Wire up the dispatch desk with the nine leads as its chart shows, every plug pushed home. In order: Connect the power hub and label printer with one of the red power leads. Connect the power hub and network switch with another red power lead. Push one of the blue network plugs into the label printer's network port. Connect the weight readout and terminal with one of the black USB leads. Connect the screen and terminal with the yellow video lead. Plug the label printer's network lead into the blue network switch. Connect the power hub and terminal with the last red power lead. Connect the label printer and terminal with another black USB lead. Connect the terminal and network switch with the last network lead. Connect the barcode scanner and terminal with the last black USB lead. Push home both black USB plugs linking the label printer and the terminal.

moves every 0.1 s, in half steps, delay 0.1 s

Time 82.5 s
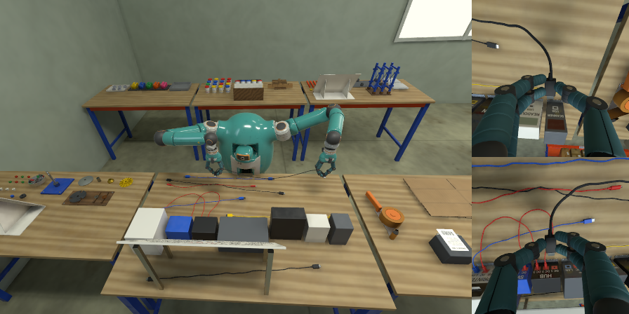C539 R457727496502600497600498491012t500486644i512515646m488515646e385677518 L611727483497600494600502493011t500514644i512486646m488486646e640669557

B500511500
B500505500
hold
Lt500471484i500528485m500525488
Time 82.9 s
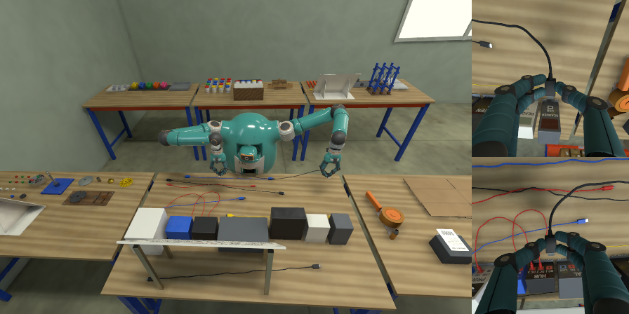C539 R461727496502600497600498491012t500486644i512515646m488515646e388677518 L615727482497600494600502493011t500514644i512486646m488486646e643669556

hold
hold
hold
R516512484t500522489i500478490 L492512490
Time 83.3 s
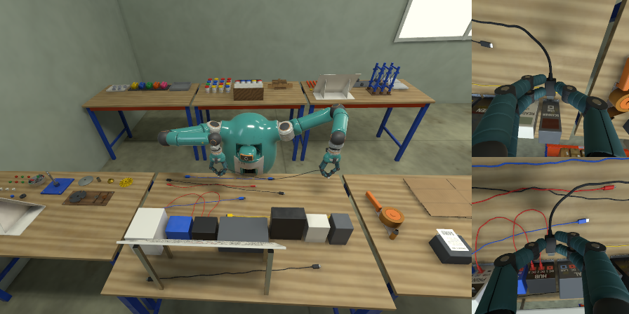C539 R460727496502600497600498491012t500486644i512515646m488515646e387677518 L615727483498600494600502493011t500514644i512486646m488486646e642669556

R532524466 L482526476
R552538448 L472542460
R564546437 L466550446
R569550433 L461554443
